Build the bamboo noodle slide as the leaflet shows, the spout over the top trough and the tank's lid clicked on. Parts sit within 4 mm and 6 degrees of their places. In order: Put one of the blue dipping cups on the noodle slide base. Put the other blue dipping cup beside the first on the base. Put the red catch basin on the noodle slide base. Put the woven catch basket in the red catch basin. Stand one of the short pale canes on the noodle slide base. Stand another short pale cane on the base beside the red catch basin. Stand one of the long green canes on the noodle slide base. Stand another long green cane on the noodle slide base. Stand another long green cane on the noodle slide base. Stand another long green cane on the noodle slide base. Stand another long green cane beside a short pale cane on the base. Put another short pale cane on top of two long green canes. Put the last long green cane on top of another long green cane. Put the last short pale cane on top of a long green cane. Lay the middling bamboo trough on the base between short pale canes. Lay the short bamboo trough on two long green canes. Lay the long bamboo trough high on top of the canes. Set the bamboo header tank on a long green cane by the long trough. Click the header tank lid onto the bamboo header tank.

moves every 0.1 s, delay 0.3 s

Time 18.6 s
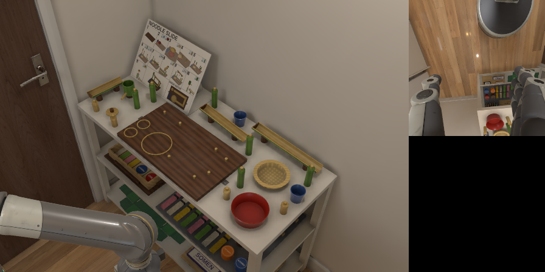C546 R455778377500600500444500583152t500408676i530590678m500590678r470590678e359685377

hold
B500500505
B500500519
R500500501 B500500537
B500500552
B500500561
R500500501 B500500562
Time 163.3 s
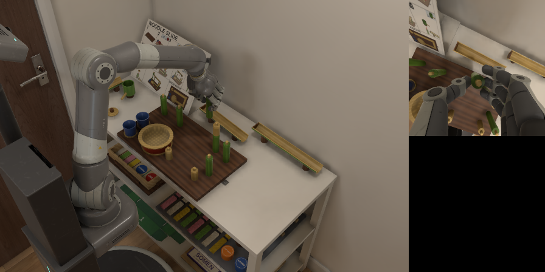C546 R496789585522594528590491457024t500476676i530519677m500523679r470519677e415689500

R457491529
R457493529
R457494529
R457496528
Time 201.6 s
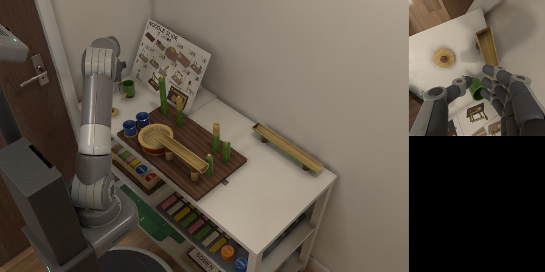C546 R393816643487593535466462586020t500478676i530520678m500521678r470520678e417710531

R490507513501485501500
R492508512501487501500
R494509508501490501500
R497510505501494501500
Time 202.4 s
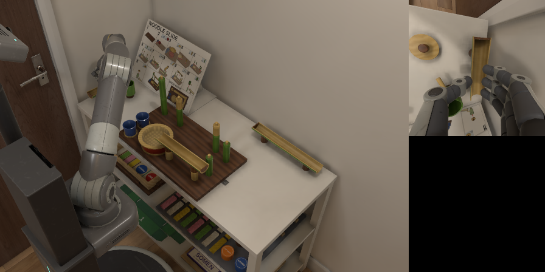C546 R386822653472591530437459566020t500478676i530520678m500521678r470520678e423724542

hold
hold
hold
R499507499
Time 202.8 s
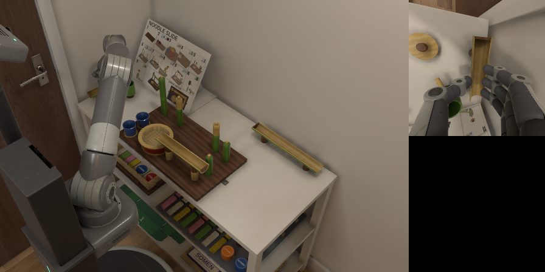C546 R386822653472591530437459566020t500478676i530520678m500521678r470520678e423724542

R499515498
R500518498
R500516499
R500513500
R500510500
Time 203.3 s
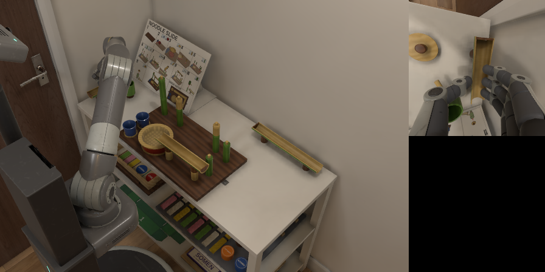C546 R386826653472591530437459566020t500478676i530520678m500521678r470520678e424725542

R501505500
hold
hold
hold
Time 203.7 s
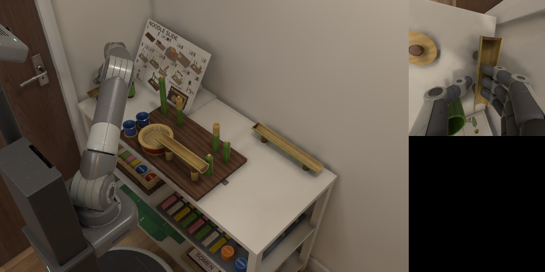C546 R386832653472591530437459566020t500478676i530520678m500521678r470520678e424728544

Rt500504500i500495500m500496500r500495500
hold
Rt500504500i500495500m500495500r500495500
Rt500504500i500495500m500495500r500495500
Rt500504500i500495500m500495500r500495500
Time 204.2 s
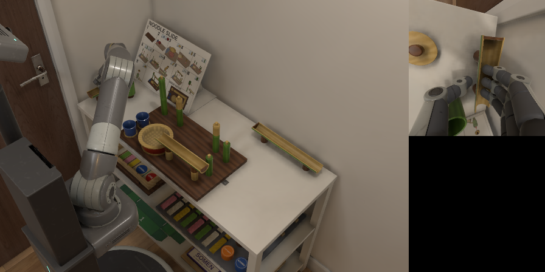C546 R386832653472591530437459566017t500479676i530519678m500519678r470518678e424728544

Rt500504500i500495500m500495500r500495500
Rt500504500i500499500m500495500r500495500
Rt500504500i500501500m500495500r500495500
Rt500504500m500495500
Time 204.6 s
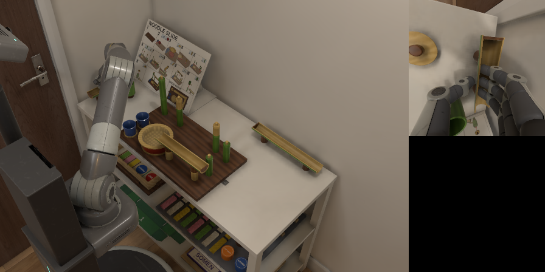C546 R386832653472591530437459566006t500484676i530513678m500513678r470512678e424728544

Rt500504498i500497499m500498499r500498499
Rt500512494i500492497m500494496r500494496
Rt500519490i500488496m500490495r500489495
R500498500t500520490i500488496m500489495r500489495
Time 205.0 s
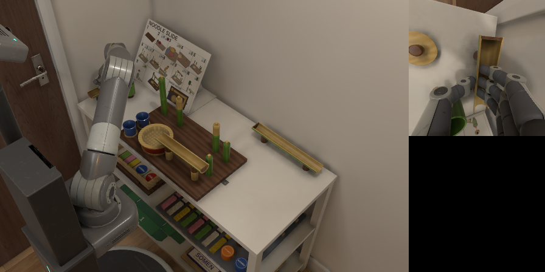C546 R386832653472591530437459566000t500486676i530513678m500510679r470509679e424727544

R500493499i500488495m500489495
R500487500
R500481500
R500479500
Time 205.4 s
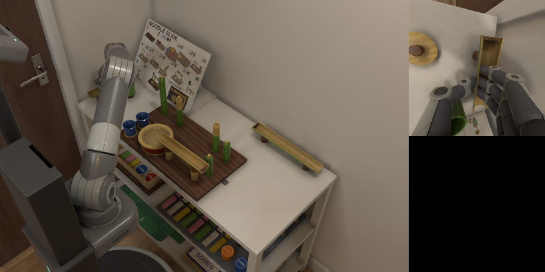C546 R386831653472591530437459566000t500488675i530510678m500509677r470508677e424727544

R500481500
R500487500
hold
hold
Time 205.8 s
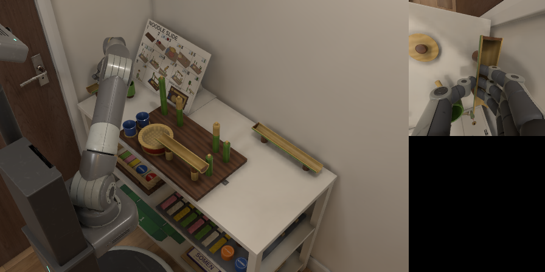C546 R386823653472591530437459566000t500488675i530510678m500509677r470508677e423724542

hold
hold
R500487500
R500474500
R500461499
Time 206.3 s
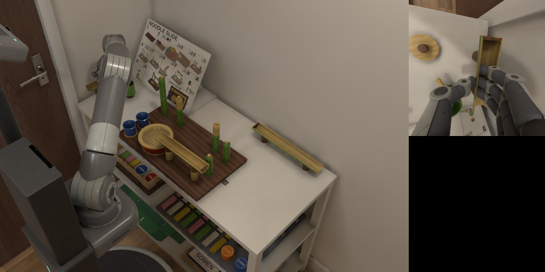C546 R386822653472591530437459566000t500488675i530510678m500509677r470508677e423723541

R500454499
R500449500
R500447500
R501449499500501500500
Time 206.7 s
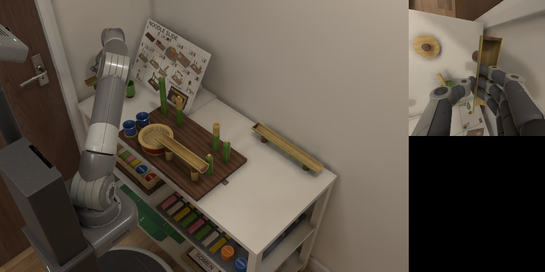C546 R386809652472591530437459566000t500488675i530510678m500509677r470508677e422718537

R503453497500503500500
R509463492500506500500
R515473486499511500500
R521483480500515501500
